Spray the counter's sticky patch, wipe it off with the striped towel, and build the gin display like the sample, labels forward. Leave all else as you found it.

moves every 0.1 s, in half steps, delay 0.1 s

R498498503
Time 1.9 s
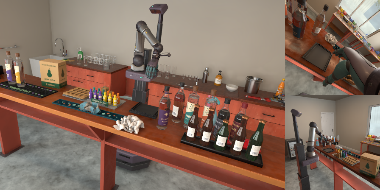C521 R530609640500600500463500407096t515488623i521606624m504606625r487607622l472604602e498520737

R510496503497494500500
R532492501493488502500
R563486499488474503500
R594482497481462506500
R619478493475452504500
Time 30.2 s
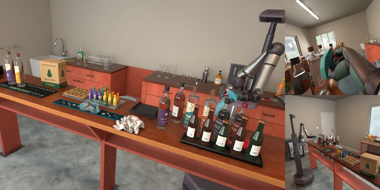C521 R648617562426545449433443548045t517517624i521577625m503577625r488572622l472575609e727530599

R464474516573472502500t498509499m501497499
R465476514572470506500
R465478514572470511500
R465478514571470515500
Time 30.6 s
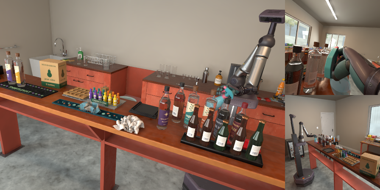C521 R642614564433562460429430510042t517518624i521575624m505577625r487573622l472575609e717522613

R466478512570470519500
R469480512568470525500
R469482512567470530500t497507500r501499499
R472484511568472533500
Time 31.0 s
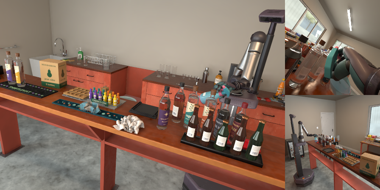C521 R637611566431567474440426470042t517518624i521575624m505577625r487573622l472575609e709518624

R473486510567472534500
R476488509567474537500
R476488509566476539500
R476490509565476540500t496509499i500498501
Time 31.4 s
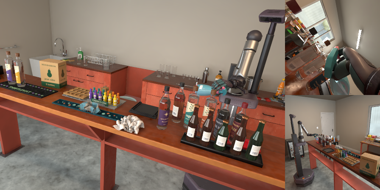C521 R632609568421560487461434435043t517517624i521575624m505577625r487572621l472575609e705517630

R476492509564476542500
R477496511565476543500e504500495
R477498511565478543500
R479500512565480543500
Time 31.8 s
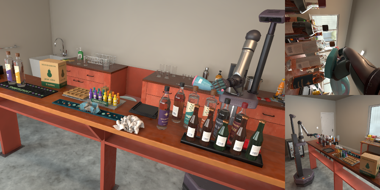C521 R628607570410543495485456411044t516517624i521576625m505577625r487573621l472575609e705517630

R479502512565480543500
R478504513565480543500
R476504512564480542500
R476504512564480542500
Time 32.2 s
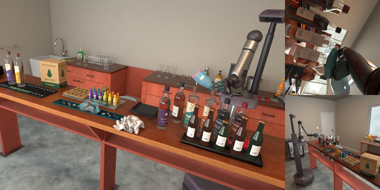C521 R624607571403522496502490401044t516518624i521576625m505577625r487573621l472575609e706518627

R476504512564480542500t496508499i500495499m499497500r501499500
R478504513562478543500
R477504515562478543500e514510458
R477504515562478543500
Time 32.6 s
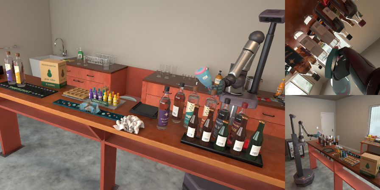C521 R620607573401501488512527405042t514518624i521574625m504577625r488573621l472575609e707519621

R474504515562480543500
R474504515561478542500t499507499i500498500
R473506517562478541500
R474510518562478541500
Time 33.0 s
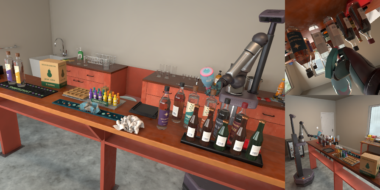C521 R616607574405484472512562422041t513520624i522575625m504577625r488573621l472575609e709521613

R474512518562478541500
R475516517563476539500t501504500
R474522515563474536500
R475530517564474535500t502503500
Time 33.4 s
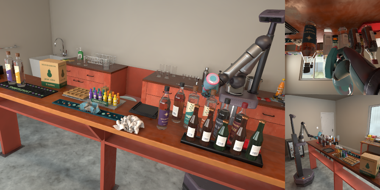C521 R613610576415477453503587451041t513520624i522575625m504577625r488573621l472575609e709526601

R474538518562474533500t502503500i499498500
R475546517565472530500t501502500
R478552513564470527500t499505499r500499500
R478558513565468526500t501505499i499497499
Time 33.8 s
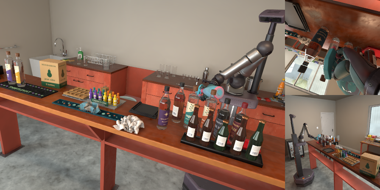C521 R609617577428483432491599485041t513520624i521575625m504576625r488572621l472575609e705535585

R479560515565466523500t502503500i499497500
R478560516563466522500t504504500i500495500m500496500
R479556512559468518500t503502500i500497500
R483546510548472516500t503500500i500498500m500498500
